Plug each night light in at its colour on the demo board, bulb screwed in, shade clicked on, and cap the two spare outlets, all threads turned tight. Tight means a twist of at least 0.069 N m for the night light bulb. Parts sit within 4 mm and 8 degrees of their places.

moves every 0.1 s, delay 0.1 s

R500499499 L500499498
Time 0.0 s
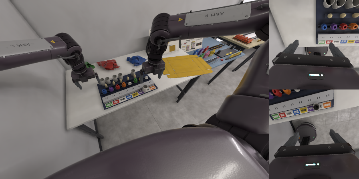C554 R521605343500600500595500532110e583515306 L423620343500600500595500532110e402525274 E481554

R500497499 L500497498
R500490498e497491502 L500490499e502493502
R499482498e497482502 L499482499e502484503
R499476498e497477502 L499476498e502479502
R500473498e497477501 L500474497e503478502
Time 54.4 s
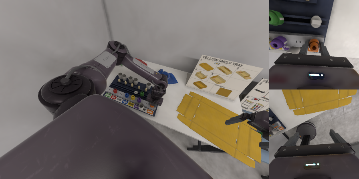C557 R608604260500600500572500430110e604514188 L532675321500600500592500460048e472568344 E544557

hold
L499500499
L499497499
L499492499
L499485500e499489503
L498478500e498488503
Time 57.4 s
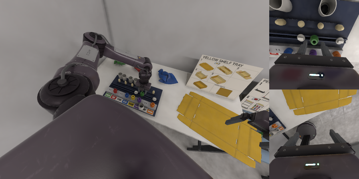C557 R608604260500600500572500430110e604514188 L513669349500600500592500460048e451561346 E544557

L500519499
L499512499
L499505499
hold
hold
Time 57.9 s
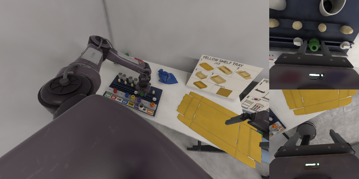C557 R608604260500600500572500430110e604514188 L513677348500600500592500460048e453564346 E544557

L500499500500500500460
L500499500500500500460
L499499499500500500460
L499499499
L499499499501500500460
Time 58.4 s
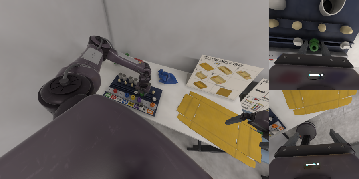C557 R608604260500600500572500430110e604514188 L513677348500600500592500460038e453564346 E544557

L500499499500500499490
L500499499500500499490
L499499499500500500490
hold
hold
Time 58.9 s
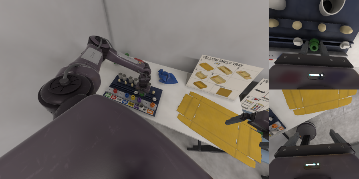C557 R608604260500600500572500430110e604514188 L513677348500600500592500460037e452564346 E544557

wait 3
L500494499
L499488500
L497478500
L494470500
L484468501
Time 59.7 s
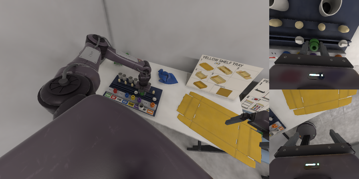C557 R608604260500600500572500430110e604514188 L512670349500600500592500460037e448560346 E544557

L473471503
L461479506
L452488508e460488488
L447494508
L448497508
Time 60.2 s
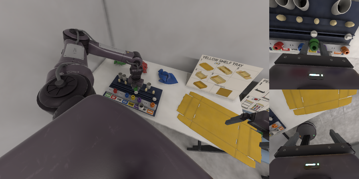C557 R608604260500600500572500430110e604514188 L496659352500600500592500460037e431554342 E544557

L447499508
L448500507
L448500507
L448500508
L447502508
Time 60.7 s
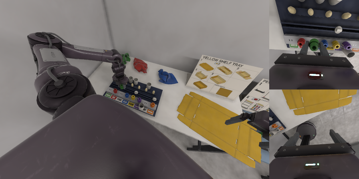C557 R608604260500600500572500430110e605514188 L464659357500600500592499460037e405552326 E544557

L450505507
L457511506
L467517504
L481518502
L492516501
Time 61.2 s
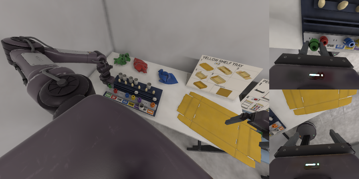C557 R608604260500600500572500430110e605514188 L442664361500600499592499460037e400551319 E544557

L498512499
L499507498
hold
hold
L500499499
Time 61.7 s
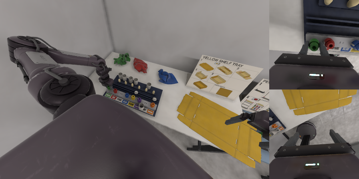C557 R608604260500600500572500430110e605514188 L440670361500600500592500460037e401551320 E544557

hold
hold
L501501498
L501503498
L500504499
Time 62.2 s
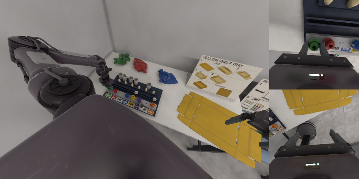C557 R608604260500600500572500430110e605514188 L440671361500600500592500460037e401551321 E544557

L500504499
L500504499
L500504499
L500505499
L500506499
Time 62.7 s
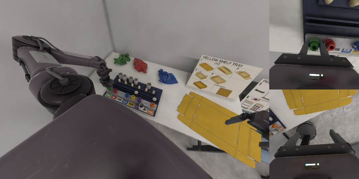C557 R608604260500600500572500430110e605514188 L440673362500600500592500460037e402552323 E544557

L500506499
L500507498
L500509498
L500509499
L500506499
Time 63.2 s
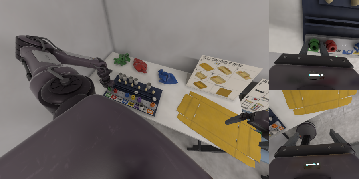C557 R608604260500600500572500430110e605514189 L440675362500600500592500460037e404552324 E544557

hold
L500504499
L500502499
L500500499
L500498499
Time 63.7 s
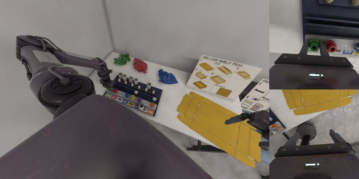C557 R608604260500600500572500430110e605514189 L440675362500600500592500460037e403552324 E544557

hold
hold
L500498499500500500511
hold
hold
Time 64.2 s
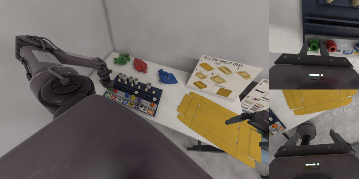C557 R608604260500600500572500430110e605514188 L440675361500600500592500460037e403552323 E544557

hold
L500498498
L500495498
L500490499
L502486502
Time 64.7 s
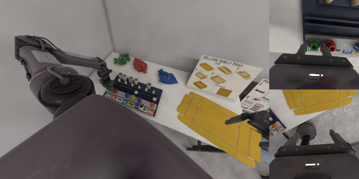C557 R608604260500600500572500430110e605514188 L440673361500600500592500460048e402551322 E544557

L505484506500500500485
L512486515
L519489524
L524493532
L526496535
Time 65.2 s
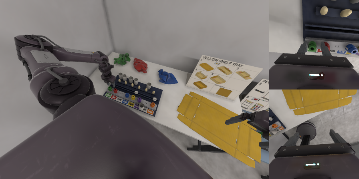C557 R608604260500600500572500430110e605514188 L446667370500600499592500460035e408553328 E544557

L524498532e530504526
L520498526501500500500
L515497520
L510499512
L506499508
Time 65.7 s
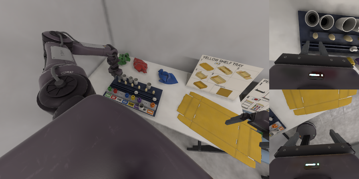C557 R608604259500600500572500430110e604514187 L457666385500600500592500460033e418554336 E544557

L504499505
hold
hold
hold
L500505498
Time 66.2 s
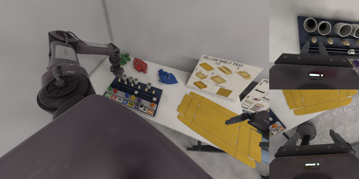C557 R608604260500600500572500430110e604514188 L459666388500600500592500460033e422555338 E544557

L500512499
L499519499
L500523499
L500520498
L500512498
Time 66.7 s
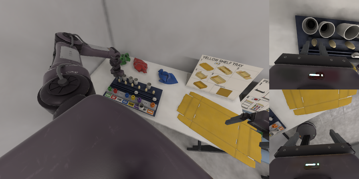C557 R608604260500600500572500430110e604514188 L459674388500600500592500460033e425558339 E544557

L500504498
hold
hold
L499499499500500500467
hold
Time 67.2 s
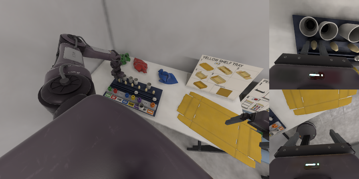C557 R608604260500600500572500430110e604514188 L459678388500600500592500460033e427559340 E544557

L500499499
hold
hold
hold
hold
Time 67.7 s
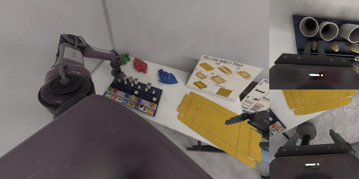C557 R608604260500600500572500430110e604514188 L459678388500600500592500460020e427559340 E544557

hold
L500493499500499500500
L500486498500497500500
L499476497500494500500
L497467494500491500500
L490465485500487500500
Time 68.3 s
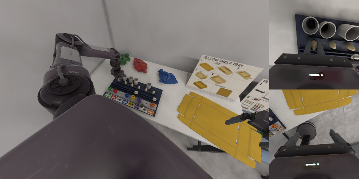C557 R608604259500600500572500430110e604514187 L458670387500600500594500466019e421556337 E544557

L484469476500484500500
L476478466500481500500
L472486459500480500500
L472493459499481500500
Re500499503 L476499465499483500500e476499473
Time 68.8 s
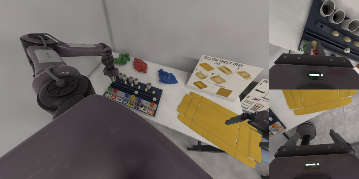C557 R608604260500600500572500430110e605514188 L447658371500600501600500499019e402551322 E544557

L483505474500486500500
L490508484500490500500
L494508491500494500500
L499506496500496500500
hold
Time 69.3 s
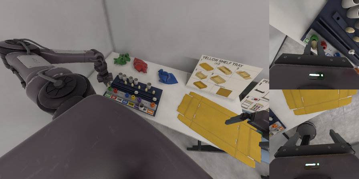C557 R608604260500600500572500430110e605514188 L440661362500600500598500519019e397551316 E544557

L500500499
hold
hold
L500500499
L500502499
